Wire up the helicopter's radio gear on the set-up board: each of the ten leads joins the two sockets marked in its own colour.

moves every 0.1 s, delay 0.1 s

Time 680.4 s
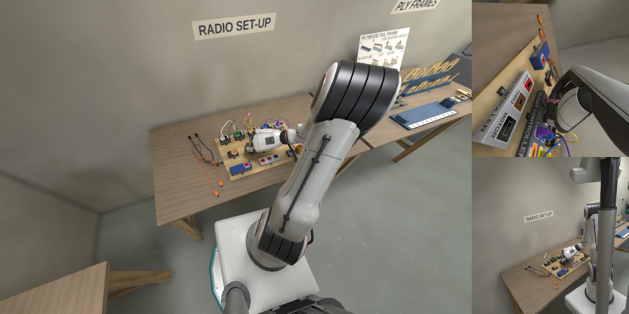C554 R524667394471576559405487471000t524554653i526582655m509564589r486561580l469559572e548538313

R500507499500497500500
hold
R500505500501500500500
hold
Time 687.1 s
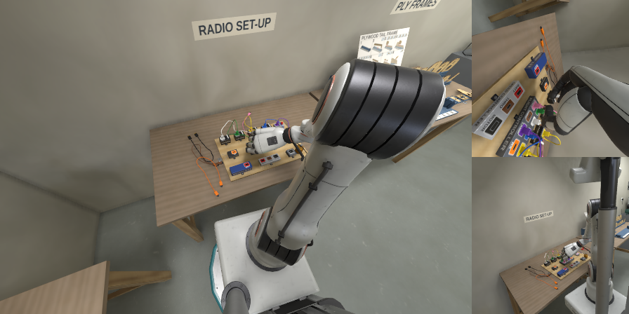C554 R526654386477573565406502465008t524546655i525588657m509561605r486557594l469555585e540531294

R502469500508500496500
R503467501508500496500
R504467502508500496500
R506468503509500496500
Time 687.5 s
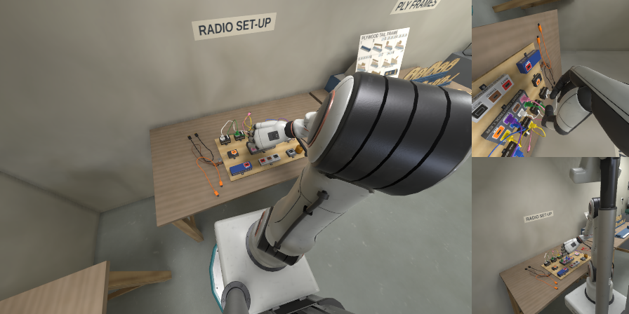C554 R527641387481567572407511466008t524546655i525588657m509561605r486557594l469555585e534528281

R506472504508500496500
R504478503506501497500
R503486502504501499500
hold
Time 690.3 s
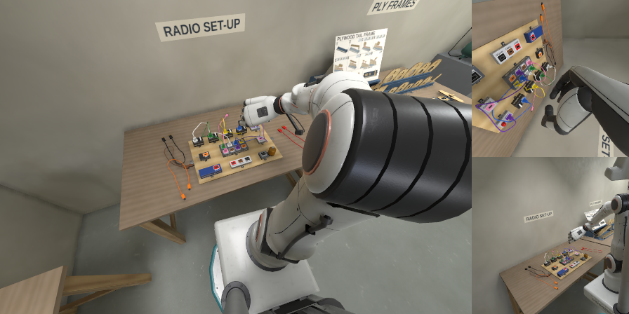C554 R515623407493568573404514478008t524546655i525588657m509561605r486557594l469555585e532528279

R469490538488512506500
R472491535489512506500
R475494533489512505500
R476497534489513505500
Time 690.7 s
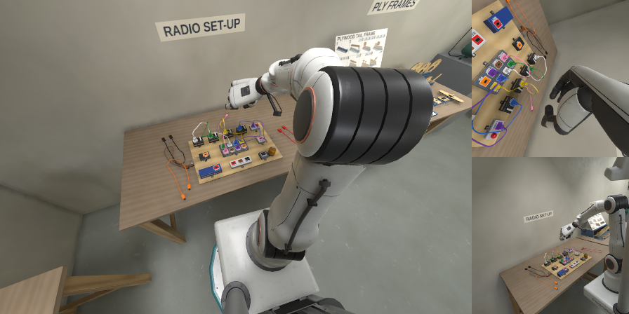C554 R503621422501581559400505495008t524546655i525588657m509561605r486557594l469555585e532530293

R478501534489513505500
R480505534488513505500
R482510533488513506500
R485514532489512506500
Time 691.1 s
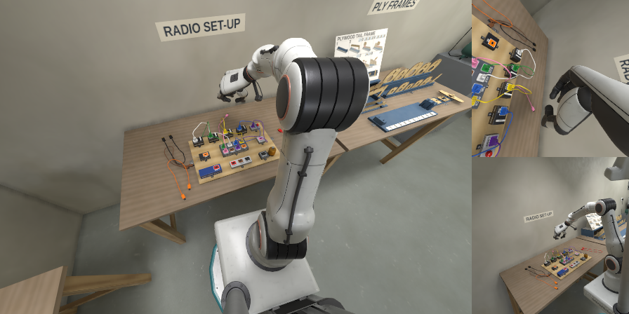C554 R495623435505590543401500512008t524546655i525588657m509561605r486557594l469555585e530534306

R488517530489512505500
R490520528489512504500
R492524526490512504500
R494527525490512505500
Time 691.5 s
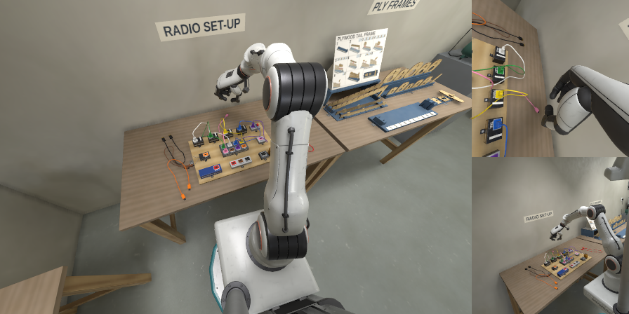C554 R490632447505597524405497530008t524546655i525588657m509561605r486557594l469555585e528543324

R497529524491511505500
R498530523491510504500
R499530522492509504500
R499530521493509503500
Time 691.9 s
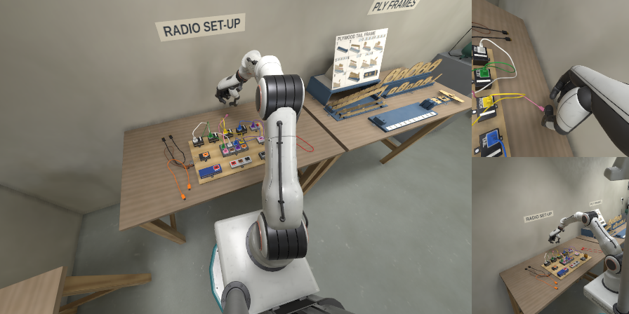C554 R487647457501600506411498546008t524546655i525588657m509561605r486557594l469555585e527560342

R499530520493508503500
R498530520495506502500
R499529519497504501500
R499526517
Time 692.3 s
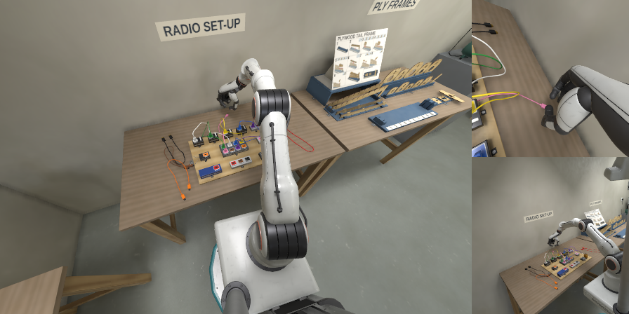C554 R487659465499600497416501554008t524546655i525588657m509561605r486557594l469555585e526572351

R499520513501501501500
R499513509
R500505504
hold
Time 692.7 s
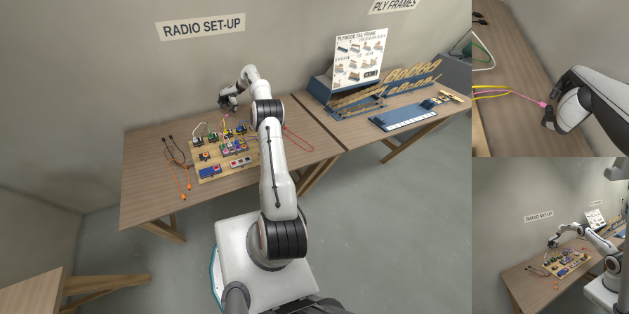C554 R486667470498600497417500555008t524546655i525588657m509561605r486557594l469555585e526584357

R500499499
hold
hold
hold
R499504499500499500500
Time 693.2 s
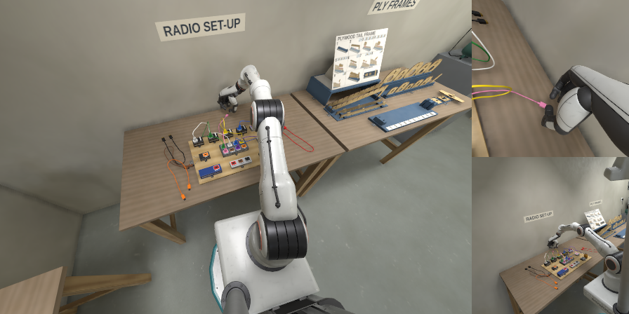C554 R486667470498600497417500555008t524546655i525588657m509561605r486557594l469555585e526584357

R497510499500497500500
R496515499500497500500
R498515500500497500500
R499516499
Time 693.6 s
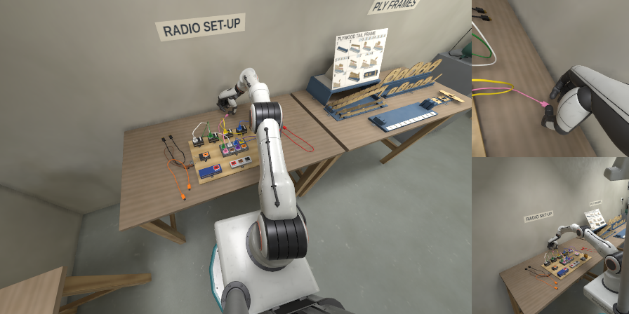C554 R484673470498600497414500551008t524546655i525588657m509561605r486557594l469555585e525589359

R500516499
R500513499
R500509500
R501506499
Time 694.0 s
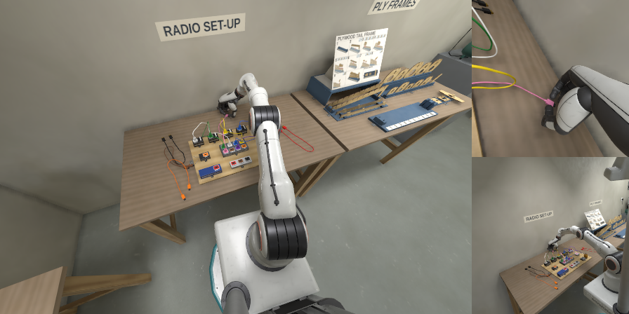C554 R484678471498600497414500551007t524546655i525587656m509561605r486557594l469555585e525592359

hold
R501505498
hold
Rt500501501i500499502
Rt500504500i500497501
Ri500496501
Rt500504500i500496501
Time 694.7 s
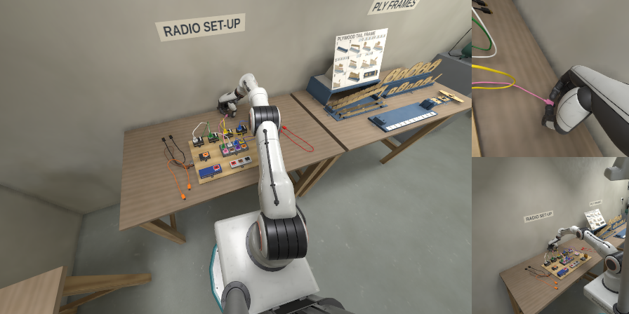C554 R484678471498600497414499551003t524549654i525585655m509562605r486557594l469555585e525592360

Ri500496501
Rt500503500
Rt500499499i500500501
Rt501502498i501498499m500500497r500500497l501500498
Rt501505497i501495497m500500495r500500496l501501496
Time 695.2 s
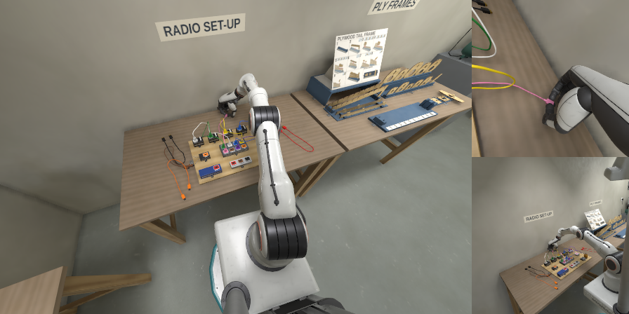C554 R484678471498600497414499551001t524550654i526582655m509562605r486557594l469555585e525592360

Rt501506498i501494498r500500496
Rt501506499m500500495r500500496l501501496
R501500498m500500496r500500496l501501497
R501496498t501506498m500500496r500501496l501501497
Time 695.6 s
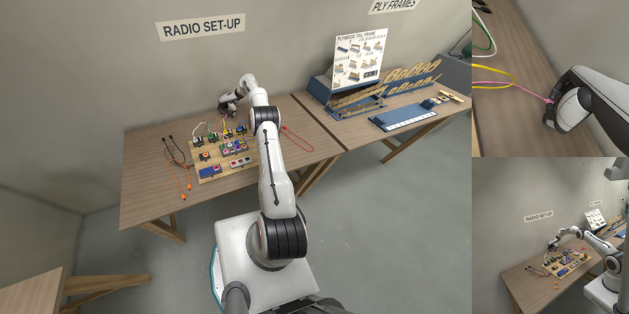C554 R484679471498600497414500551000t525551654i526582655m509562598r486557587l470557579e525592359

R501491498t501506498i501493498m500500496r500501496l500501497
R501486498t501507497m500500496r500501496l500501497
R500480499i501493497m500500496r499501496l500501497
R500477499i501492497m500501496r499501497l500501497
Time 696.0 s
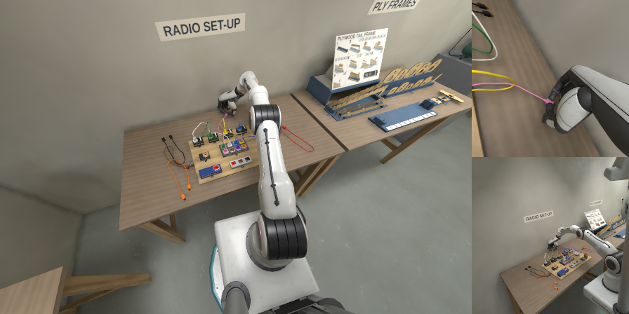C554 R484675470498600497414500551000t525551654i526581656m509562593r486558583l470558575e525590359

R500478499
R501482499m500502498r500502498l500501498
R500489499
R500496498
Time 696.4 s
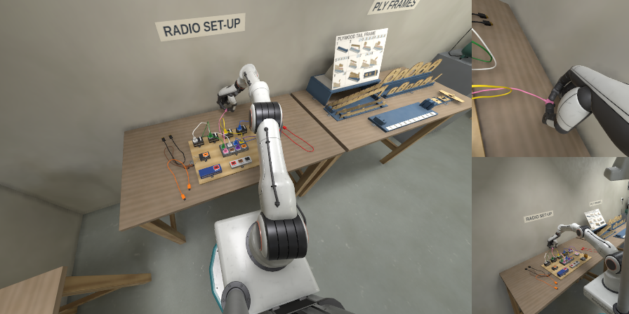C554 R484666471498600497414500551000t525551654i526581656m509564589r486560580l469560573e525587358

hold
hold
R495489492500499500500
R490478484500498501500
R486468480500498507500
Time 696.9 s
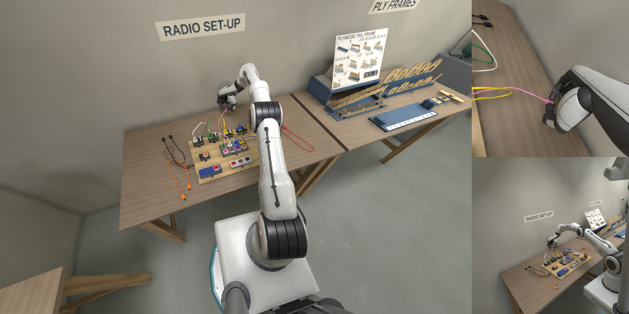C554 R483665469498600496414500551000t525551654i526581656m509564589r486560580l469560572e525585357

R486467478498500515500
R489469480497503521500
R493473482498504523500
R496477484498506523500
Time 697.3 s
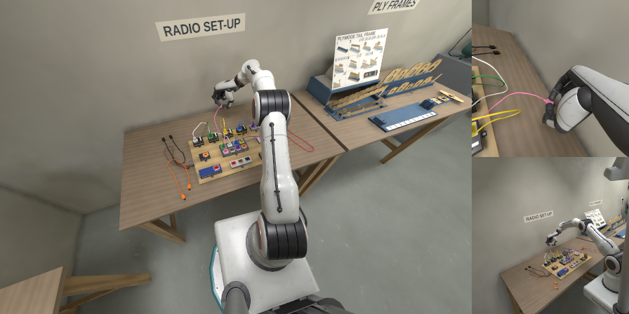C554 R476651461479598496416484551000t525551654i526581656m509564589r486560580l469560572e527571350

R498479485497508522500
R499481486498509521500
R500483486498510520500
R500484486498510519500
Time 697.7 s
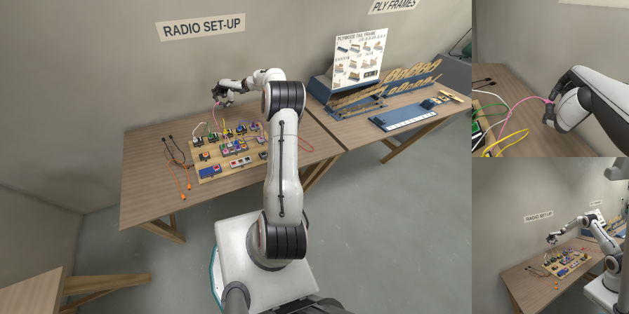C554 R473640454446584499434458562000t525551654i526581656m509564589r486560580l469560572e532559342

R501484487499511517500
R501485487499512516500
R501485486499513514500
R501485486499514513500
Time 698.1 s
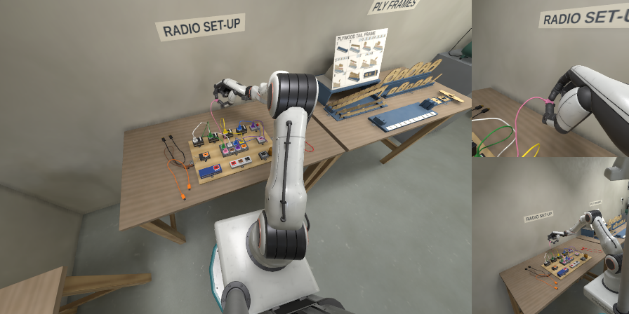C554 R473633450429570508455446571000t525551654i526581656m509564589r486560580l469560572e533554337

R500484485500514512500
R500485485500515511500
R501484485501516510500
R502484485501516509500
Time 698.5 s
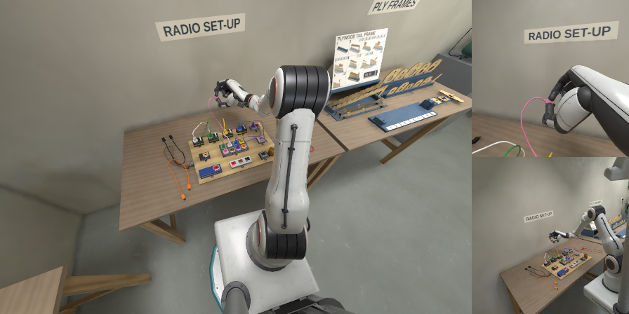C554 R473625444421554529487440579000t525551654i526581657m509564589r486560580l469560572e531543324

R503484485501516508500
R504484485501516506500
R505485484501516505500
R507486484501516504500
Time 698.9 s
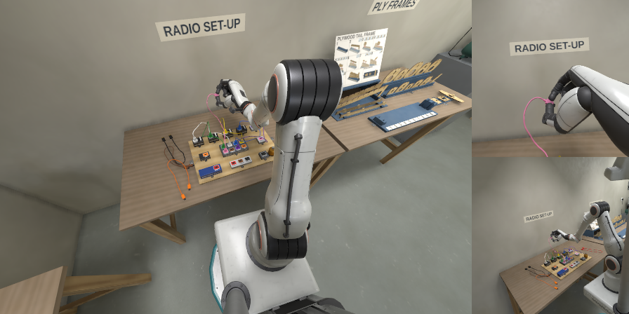C554 R475618440425546547511438578000t525551654i526581657m509564589r486560580l469560572e528538315

R509487485501516503500
R511489487500516503500
R513491487499516502500
R515493488499516501500t500507497i501492495r499501499
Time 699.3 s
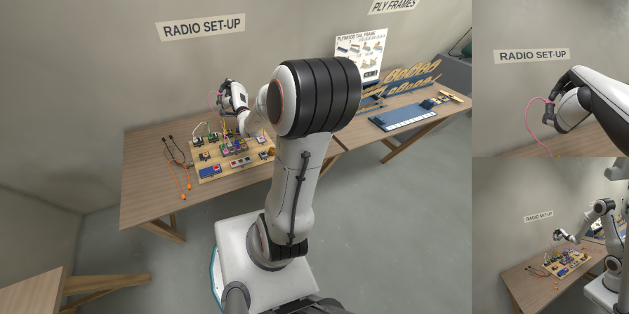C554 R481612433438542567536439571000t525551654i526581657m509564589r486560580l469560572e526532300

R517495490498516501500
R518498492497516501500
R519499492497516500500
R520500493496516499500
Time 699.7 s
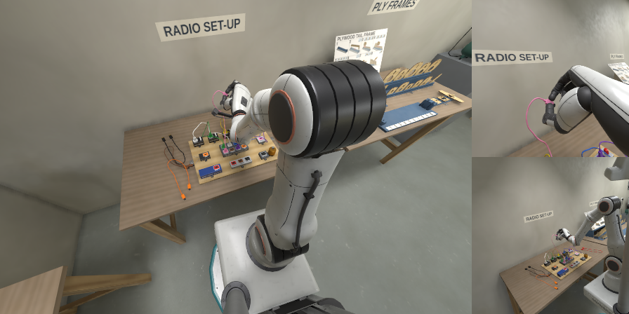C554 R488611430453543577551442563000t524551654i526581656m509564589r485561579l469560572e526530293

R520502494494516500500
R521503495493516500500
R522504495492516500500
R523505494491515500500
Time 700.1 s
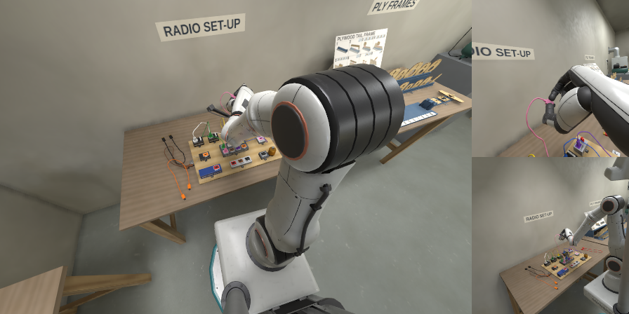C554 R500613427476552582567448553000t524551654i526581656m509564589r485561579l469560572e526529287

R523507493490515500500
R523509491488514500500
R523512489487514501500
R523515487485513501500
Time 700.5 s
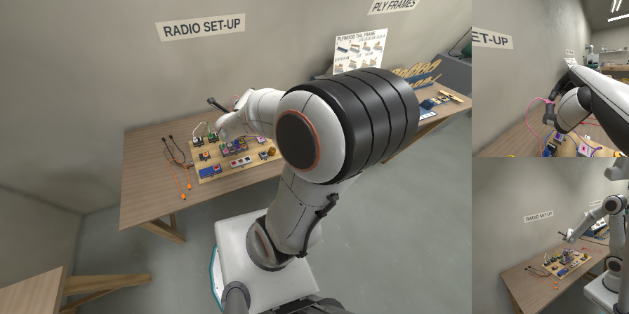C554 R510618423490563577577455546000t524551654i526581656m509564589r485561579l469560572e527529285

R522518485483512501500
R520522482481510502500
R518528478479509503500
R516533476477507504500
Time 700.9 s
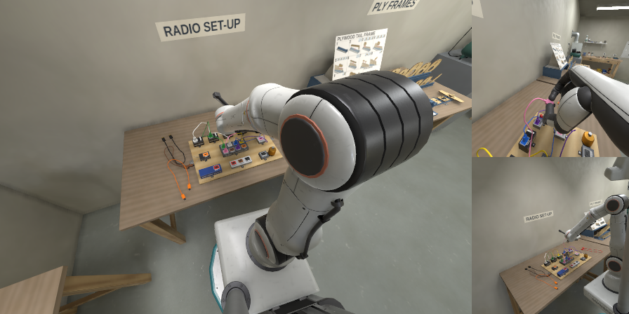C554 R520628415501580560586468541000t524551654i526581656m509564589r485561579l469560572e528528283

R514538474476506504500
R514544474476505505500
R512547476477504505500
R509548479480502503500
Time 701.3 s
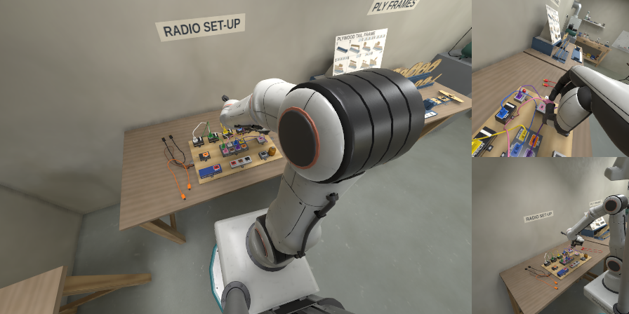C554 R527646402499596530591489540000t524551654i526581656m509564589r485561579l469560572e527529286

R505544483485501500500
R503526490492500499500
hold
R501499499
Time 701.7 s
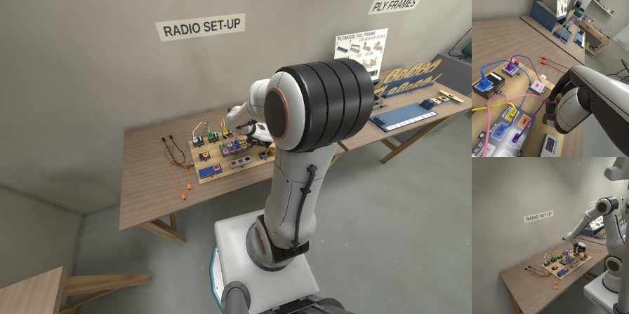C554 R529664393497600507592500540000t524551654i526581656m509564589r485561579l469560572e525531297

hold
R500501499
R501509496498500499500
R502516494496500499500
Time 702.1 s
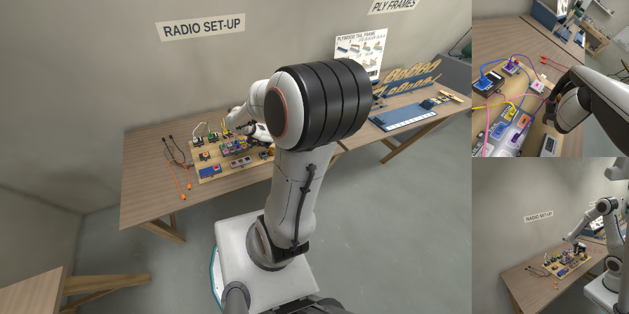C554 R529664393498600507592499540000t524551654i526581656m509564589r485561579l469560572e524532298

R501512496497500499500
R501503498
hold
hold
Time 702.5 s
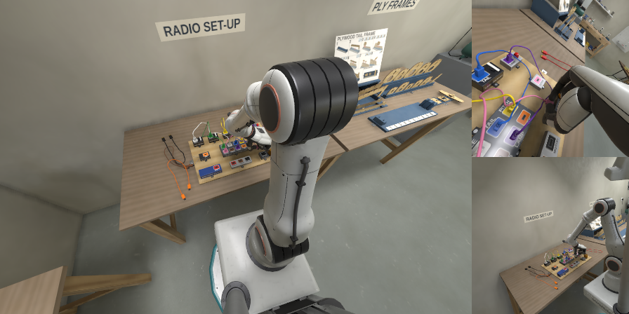C554 R530669391499600504592500540000t524551654i526581656m509564589r485561579l469560572e523532301

R500508500
R500516500t501507498i502492495
R500516499
R500511499
